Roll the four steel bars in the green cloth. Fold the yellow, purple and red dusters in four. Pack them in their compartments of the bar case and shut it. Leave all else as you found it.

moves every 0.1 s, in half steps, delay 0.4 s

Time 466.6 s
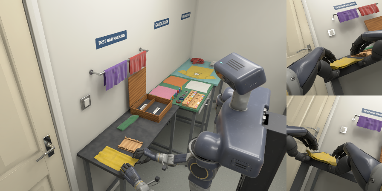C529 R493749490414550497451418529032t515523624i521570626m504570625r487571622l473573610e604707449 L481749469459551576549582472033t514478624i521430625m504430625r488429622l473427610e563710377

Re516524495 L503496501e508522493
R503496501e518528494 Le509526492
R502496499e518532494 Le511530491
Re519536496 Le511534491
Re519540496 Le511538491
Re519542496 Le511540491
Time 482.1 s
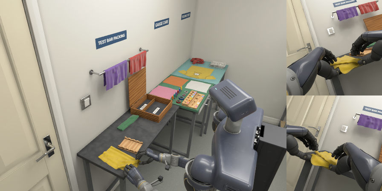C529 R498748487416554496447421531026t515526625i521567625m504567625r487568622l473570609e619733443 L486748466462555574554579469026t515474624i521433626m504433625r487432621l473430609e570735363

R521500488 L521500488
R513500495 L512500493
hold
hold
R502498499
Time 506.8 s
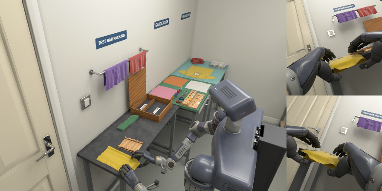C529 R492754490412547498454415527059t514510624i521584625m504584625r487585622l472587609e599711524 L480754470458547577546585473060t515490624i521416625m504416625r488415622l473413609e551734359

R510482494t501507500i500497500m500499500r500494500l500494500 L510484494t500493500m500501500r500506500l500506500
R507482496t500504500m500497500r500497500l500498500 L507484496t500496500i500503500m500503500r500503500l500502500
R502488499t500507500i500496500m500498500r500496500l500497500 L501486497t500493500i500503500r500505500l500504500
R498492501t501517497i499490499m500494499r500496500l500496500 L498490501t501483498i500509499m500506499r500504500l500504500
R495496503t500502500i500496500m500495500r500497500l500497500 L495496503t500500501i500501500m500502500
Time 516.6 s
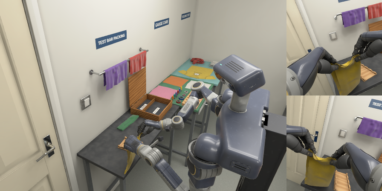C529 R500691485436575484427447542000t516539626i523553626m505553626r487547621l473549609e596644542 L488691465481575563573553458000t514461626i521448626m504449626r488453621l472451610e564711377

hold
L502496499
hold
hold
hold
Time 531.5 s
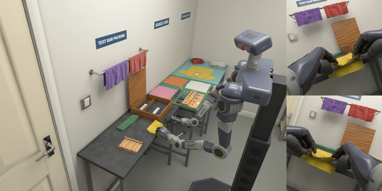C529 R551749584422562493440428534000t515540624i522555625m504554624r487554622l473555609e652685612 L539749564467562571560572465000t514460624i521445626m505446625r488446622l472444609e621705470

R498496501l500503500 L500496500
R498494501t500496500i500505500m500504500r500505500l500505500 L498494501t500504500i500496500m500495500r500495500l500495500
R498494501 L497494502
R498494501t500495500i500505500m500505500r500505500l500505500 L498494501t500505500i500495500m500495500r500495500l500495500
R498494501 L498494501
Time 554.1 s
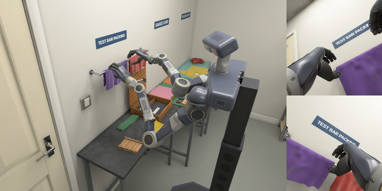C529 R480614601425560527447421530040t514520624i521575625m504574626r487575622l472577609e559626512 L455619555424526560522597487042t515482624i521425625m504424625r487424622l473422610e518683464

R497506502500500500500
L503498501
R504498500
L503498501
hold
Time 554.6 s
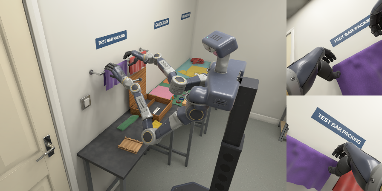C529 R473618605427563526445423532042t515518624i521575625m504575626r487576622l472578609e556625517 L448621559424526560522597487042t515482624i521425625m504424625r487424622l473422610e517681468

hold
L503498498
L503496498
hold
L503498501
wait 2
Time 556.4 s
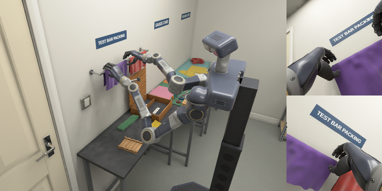C529 R472619608428564526444423532037t515522624i521574625m504574625r487575622l472577609e555625520 L446621561424526560522597487039t515479624i521426625m504424625r487425622l472423610e516680469

R499504503t500499500r500498500l501499500 L496500505t500496500i500504500m500505500r500504500l500504500
R501502502t500501500r500498500l501498500
R503500501t500504500i500497500m500498500 Lt500498500i500501500m501500500r500502500l500503500
R503498501t500508499i500496500 Lt500493499i500502500m500500499r500503500l500503500
Rt500503500m500495500r500498500l500497500 Lt500498500i500502500m500504500r500501500l500502500
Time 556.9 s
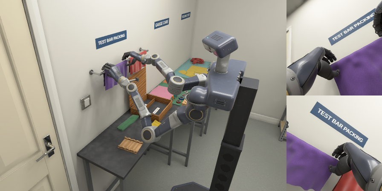C529 R470621609428564526444423532035t515523624i521573625m504573625r487571622l472573609e554627522 L443622562424526560522597487034t515476624i521428625m504426625r487430622l472427609e517680471

Rt500499500i500501500m500499500 Lt500498499m500502500r500503500l500503500
Rt500502500i500498500m500499500r500496500l500495500 Lt500502500m500500501r500501500l500501500
Rt500498500i500500501r500498500l500499500 Lt500501500m500499500r500503500l500503500
Rt500503500i500498500m500498500r500497500l500497500 Lt500496500i500502500m500501500
Rt500498501m500499500r501500500l500501500 Lt501492498i500504499m500503499
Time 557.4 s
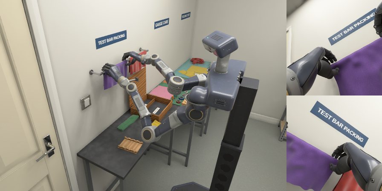C529 R470621609428564526444423532026t515528624i521569625m504569625r487568622l473571609e554627522 L443622562424526560522597487025t515472624i521432625m504431625r487433622l472431609e517680472

Rt500501500i500497499r500497500l500497500 Lt500501500i500500501m500501500r500498500l500498500
Rt500499500i500499500m500499500r500499500l500499500 Lt500504501i500499500m500501500r500497500l500497500
Rr500502500l500502500 Lt499506502l500497500
Rr500503499 Lt500503501
Lt500501500
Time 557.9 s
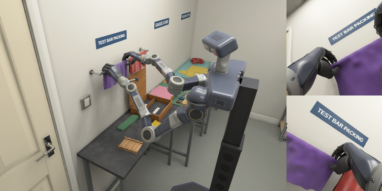C529 R470621609428564526444423532025t515528624i521568625m504568625r488565622l473568609e554627522 L443622562424526560522597487019t516468623i521435625m504432625r487436622l472434609e517680472

Rr500501500
hold
hold
hold
R504498500498500501500t500504500i500495500m500495500r500495500l500495500 Lt500495500i500504500m500504500r500506500l500505500
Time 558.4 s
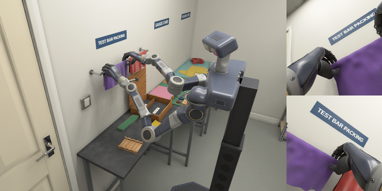C529 R470621609428564526444423532025t515527624i521567625m504567625r487568621l473569609e554627522 L443622562424526560522597487025t515474624i521434625m504433625r487433622l472431609e517680472

hold
Rt500504500i500495500m500495500r500495500l500495500 Lt500495500m500504500r500506500l500505500
Rt500503500i500494499m500493499r500494500l500495500 Lt500496500i500504500m500504500r500506500l500505500
Rt500503500i500493499m500493499r500494500l500495500 Lt500496500m500504500r500506499l500505500
Rt500503501m500497499r500493499l500495500 Lt500495500i500504500m500505500r501501499l500505500
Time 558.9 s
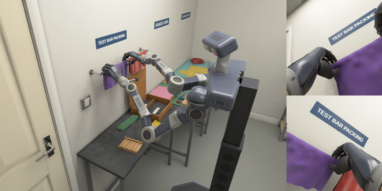C529 R470621609427564526444423532021t515529624i521565626m504566626r487565622l472567609e554627522 L443622562424526560522597487021t515471624i521436625m504435625r487436622l472433609e517680472

Rt500503501i500494500r501492499l500494500 Lt500493500i500505500m500505500l500505500
Rt500505500i500498500r501496499l500494500 Lt500497499i500506499m500506499l500505500
Rt500507499l500494500 L501502502502498499500i500507500m500502499l500505500
Rt500508499l500494500 Lt500493498i500504499m500504498l500503500
Rt500506499i500498499l500495500 Lt501488497i500505498m500504498l500501500
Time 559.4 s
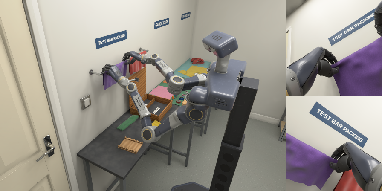C529 R470620609427563526445423532015t515533625i521562626m504563626r487562623l472559609e554627522 L443621562424525560522597487015t515469625i521439626m504438626r487440622l472441609e517680472

R500506500t500507498i500492498m500496499r500495498l501504500 L500502500t501485497i499507497m500505498r500501500l500499500
Rt500512496i499489497m500494498l501505500
hold
Rt500511496 Lt501486496
Rt501510497
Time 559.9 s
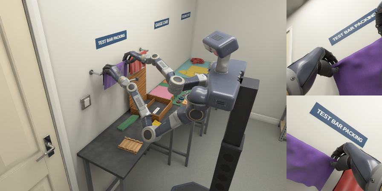C529 R470620609427563526445423532013t515535626i521563627m504564626r487562623l472550610e554627522 L443621562424525560522597488014t515468625i522439626m504438626r488440622l472446609e517680473

Lm501506498r500502499
Ri500492498
hold
hold
Lr500501500
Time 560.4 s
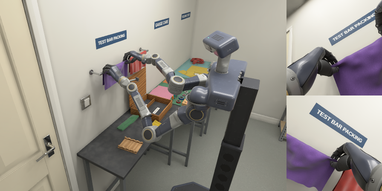C529 R470620609427563526445423532009t515537625i521560626m504562626r487560622l473555610e554627522 L443621562424525560522597488013t515467626i521440626m504438626r488439622l472445609e517680472

hold
hold
hold
hold
Li500507498
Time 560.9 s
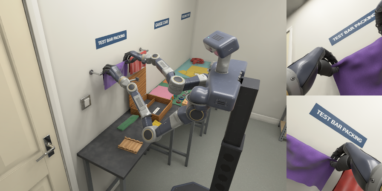C529 R470620609427563526445423532008t515538625i521559626m504562625r487559622l473555610e554627522 L444621562424525560522597488013t515467625i521440626m504438627r488440622l472445609e517680472

hold
hold
L498502504
hold
hold
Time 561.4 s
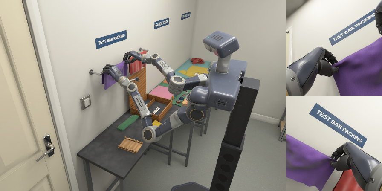C529 R470619609427563526445423532008t515538625i521559626m504562625r487559622l473555610e554627522 L444621562424525560522597488013t515467625i521440626m504438626r488440622l472445609e517680472

hold
hold
hold
hold
hold
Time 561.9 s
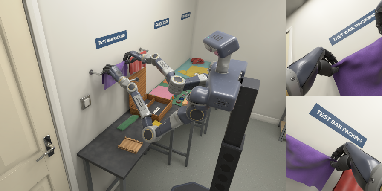C529 R470619609427563526445423532007t515538625i521559626m504562625r487559622l473555610e554627522 L444621562424525560522597488013t515467625i521440626m504439626r488440622l472445609e517680472

L499502503t501486496r500502499
R498510504 Lt501485496i499508498m500506498
R499510503 L501500502
R499508503 Lt501488497i500506498r500501500
R500508500 L501500502l500501500
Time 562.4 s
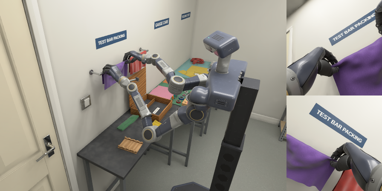C529 R470619609427563526445423532007t515538625i521559626m504562625r487559622l473555610e554627522 L444621562424525560522597488013t515467625i521440626m504438626r488440622l472445609e517680472

L503500501
R500508500
R501506502 L503500501
L503500501
R501506502 L503500501
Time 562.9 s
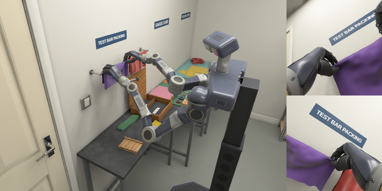C529 R471619608427563526445423532004t516541624i521557626m504561625r487558622l473555610e554627522 L444621562424525560523597488012t515467626i521441626m504439627r487440622l472446609e517680472

L504500500
R503504501
L503498501t501490497
R503504501 Lt501491497i500503499r500501500
R503502501 L501498502t500492497i500503499m500504498
Li499504499
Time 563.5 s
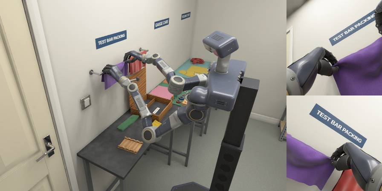C529 R471619608427563526445423532002t516542623i521557626m504561625r487558622l473555610e554626521 L445621561424525560523597488009t515465625i521443625m504439626r487441622l472446609e517681471

R503502501 L502500499r500501500
R504500500
L503498501
R504500500 L504498500r500501500
R504498500
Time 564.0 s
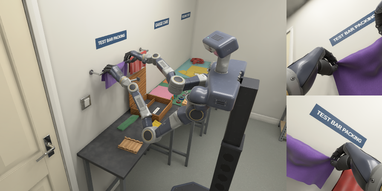C529 R471619608427563526445423532001t516542623i521556625m504560625r487558622l473555610e554626521 L445621561424525560523597488000t516459623i521445625m504442625r488442622l472446609e517681471

L506498499
R506498499t500505499 Lr500501500
R506496499t500506498i500495498r500499500 L506498499
R505496497t500507497 L506496499
R505496497i499494498m500498499l500499500 L506496499r500501500
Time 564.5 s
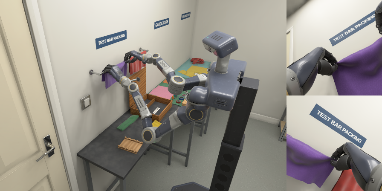C529 R472619608427564526444423532001t516542623i521556625m504560625r487557621l473555610e555626521 L445621561424525560523597488000t515458623i520445625m504443624r488443622l472446609e517681471

R506496499r500499500 L508496498
R506496499t501507498
Lr500501500
Rr500499500
L504498500
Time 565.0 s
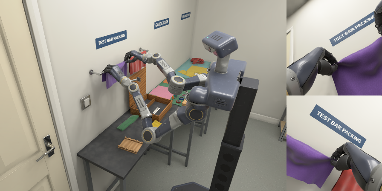C529 R472619607427564526444423532000t515543623i521556625m504559624r487556621l473555610e555626520 L446621560424525560523597488000t515458623i520445625m504444624r488444622l472446609e517681470

Lr500501500
Rr500499500
hold
Lr500501500
Rr500499500
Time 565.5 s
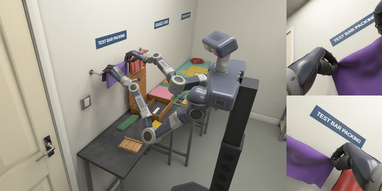C529 R472618607427564526444423532000t515543623i521556625m504559624r487555621l473554610e555626520 L446620560424525560523597488000t515458623i520445625m504444624r488446622l472446609e517681470

hold
Lr500501499
Rr500499500
R505498501e493532509 Lr500501500
Re492566521
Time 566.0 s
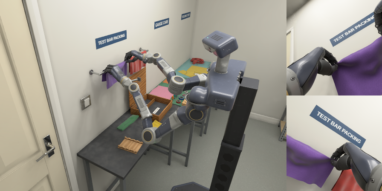C529 R473618607427564526444423532000t515543623i521556625m504559624r487553622l473554610e555626520 L447621560424525560523597488000t515458623i520445625m504444624r488447622l472446609e517681470

Rr500499500e492580530
Re495580538
Re497578546 Lr500501500
Re500572551
R503498501e504566554
Re507562559
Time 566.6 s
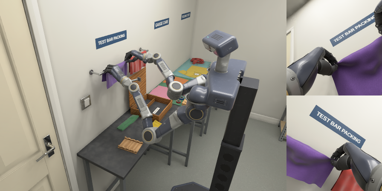C529 R473618607428564526444424532000t515543623i521556625m504559624r487552622l473554610e554637523 L447621560424525560523597488000t515458623i520445625m504444624r488448621l472446609e518681470

Re509556562
Re512550565
Re514544568
Re517540569
Re520534569
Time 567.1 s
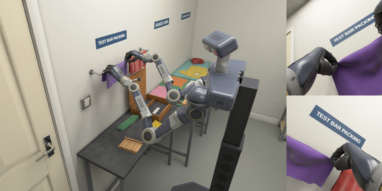C529 R473618607428564526444424532000t515543623i521556625m504559624r487552622l473554610e554656537 L447621560424525560523597488000t515458623i520445625m504444624r488449621l472446609e517681470

Re520526569
Re515516549
hold
hold
hold
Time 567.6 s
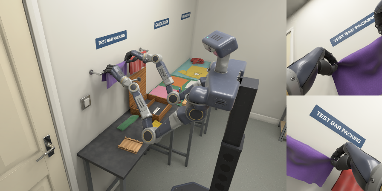C529 R473618607428564526444424532000t515543623i521556625m504559624r487552622l473554610e558667554 L447620560424525560523597488000t515458623i520445625m504444624r488449621l472446609e517681470

hold
hold
hold
hold
hold
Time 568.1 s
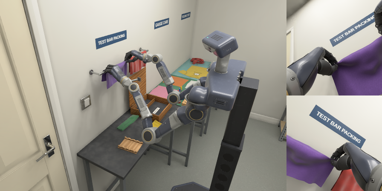C529 R473618607427564526444423532000t515543623i521556625m504559624r487552622l473554610e560669561 L447620560424525560523597488000t515458623i520445625m504444624r488449621l472446609e517681470

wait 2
Rt502512495i500491497m501497499 Lt502489496i500507497m500503499r500501500
R503498498t502516493i500489496m501496499r501499499 L503496498t502485494i500509497m500504499r500501499
R505496497 L507492496499500498500
R509492495501500502500 L512486493498500497500t502485494
R514490492502498503500t503516494 L516480491495498496500i499510496
R516488491502498503500 L520476491495498496500t502485494l500501500
R518488492502498503500 L525476488496496493500m500504498
R520488491502498503500t503516493i498488495 L529480486496496493500
R520490491502496503500l500499500 L529484486496496493500
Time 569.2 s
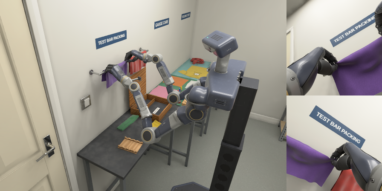C529 R473617607427563526445423532000t514544623i522556626m504557624r488551621l473554610e560669560 L447619560424527560524596487000t515457623i521444625m504445625r488450620l472446609e516680469

R519490489502496503500m500496498 L530490484496494493500
R522492490502496503500 L532492483496492493500
R522494487502492503500 L533492485497492495500
R523494489502490503500m500496499 L535494484497492495500
R522496490502492503500 L535496484497492495500
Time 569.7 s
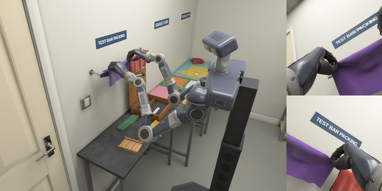C529 R477615604424560525447421529000t514545623i522557626m504558624r488551621l473554610e561671560 L453614556424534556530594484000t515457623i521444625m504445624r488450620l473447609e512676467

R523496489501492502500 L535496484497492495500
R523496489501490502500 L537496483497492495500
R523498491502490503500 L537496483497492495500
R523498491500490504500 L533496485497492495500
R520500491499490503500 L533498485497490495500
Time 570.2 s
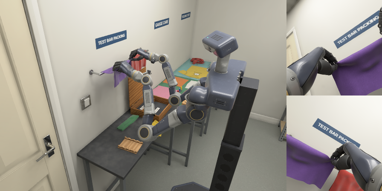C529 R482613601421557522447418524000t514545623i522557626m504557625r488551621l473553610e563673561 L462613552422539549536592484000t515457623i521444625m504445624r488450620l473447609e512675468

R517502490500490500500 L532502483499490494500
R516504491500490500500 L532506483500490496500
R517506490500490500500 L530508484498490497500
R516510488500488500500 L531510486497490495500
R513514487500488500500 L531514486499490494500
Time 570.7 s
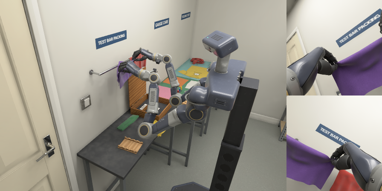C529 R488613598418555515448417519000t514545623i521557626m504557625r488551621l473553610e565676563 L470613547421544542542589485000t515457623i521444625m504445624r488450620l473447609e512674472

R512518488500490500500 L530516484499488494500
R512520488500490500500 L530516484499488494500
R510518489500490500500 L527516487498490497500t502485494
R508516490500490500500 L523516489498492497500
R507514491500492500500 L519514489498494497500
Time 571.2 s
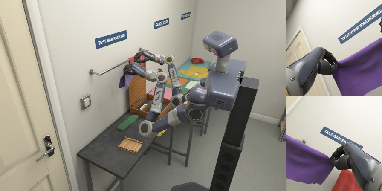C529 R491615595417555506446417513000t514545623i521557626m504557625r488551621l473553610e568678564 L478616543419548534547587488000t515457623i521444625m504445624r488450620l473447609e514675476

R505512492500494500500 L517510493499496498500
L509504495
hold
hold
hold
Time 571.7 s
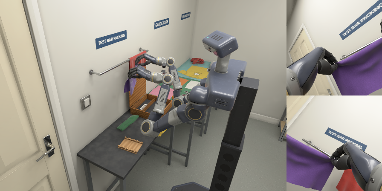C529 R493621592417555499445417508000t514545623i521557626m504557625r488551621l473553610e571682564 L485621539419552527552585491000t515456623i521444625m504445624r488450620l473447609e516676479

hold
hold
R501500497
hold
hold
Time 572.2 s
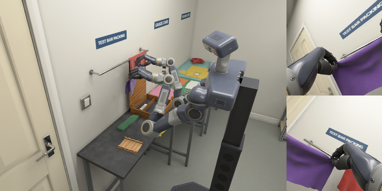C529 R493621592417555498445417508000t514545623i521557626m504557625r488551621l473553610e572683564 L485621539419552526552585492000t515456623i521444625m504445624r488450620l473447609e516677479

hold
hold
hold
hold
L503500498
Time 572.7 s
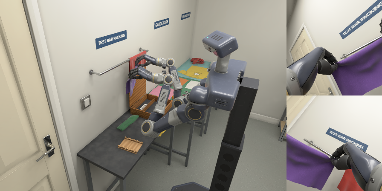C529 R493622592417555498445417508000t514545623i521557626m504557625r488551621l473553610e572683564 L485621539419552526552585492000t515456623i521444625m504445624r488450620l473447609e516677479

hold
hold
hold
hold
hold
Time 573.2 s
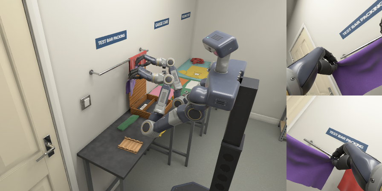C529 R493622592417555498445417508000t514545623i521557626m504557625r488551621l473553610e572683564 L486621539419552526552585492000t515456623i521444625m504445624r488450620l473447609e516677479

B500500502
B501499507
R503498498 B502497516
B503496526
B504495534
B506494542
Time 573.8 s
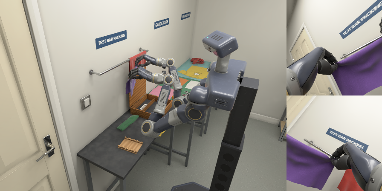C529 R492622591417555498445417507000t514545623i521557626m504557625r488551621l473553610e572683564 L485621538419552526552585492000t515456623i521444625m504445624r488450620l473447609e516677479

L502498499502498499500 B507493550
B507492557
L502498499500500500500 B508490563
B509490569
L504498500 B509489573
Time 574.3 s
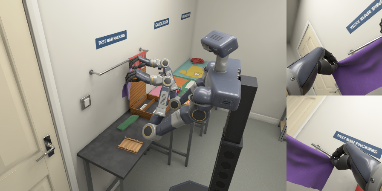C529 R481621579418555487444417501000t514545623i521557626m504557625r488551621l473553610e564683562 L480621525416552515553585499000t515456623i521444625m504445624r488450620l473447609e518677472

B510489576
B510489579
B511489581
B511488582
B511488581
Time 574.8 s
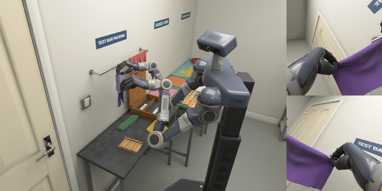C529 R462622550424555467446417486000t514545623i521557626m504557625r488551621l473553610e548683555 L475621498415552493551585512000t515456623i521444625m504445624r488450620l473447609e525677456

B510489579
B510489577
B509489573
B509490569
B508491563
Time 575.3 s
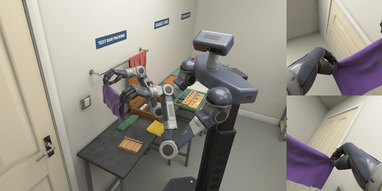C529 R450622509437555445452417471000t514545623i521557626m504557625r488551621l473553610e530683540 L478621463421552468545585527000t515456623i521444625m504445624r488450620l473447609e538677439

B507492557
B506493550
B505494542
B504495534
B503496526
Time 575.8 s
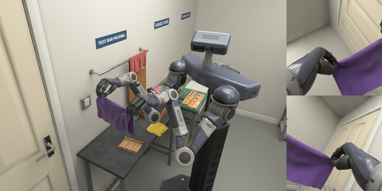C529 R451622473454555431462417459000t514545623i521557626m504557625r488551621l473553610e519683523 L490621436432552449537585538000t515456623i521444625m504445624r488450620l473447609e554677428

B502497517
B501498507
hold
hold
hold
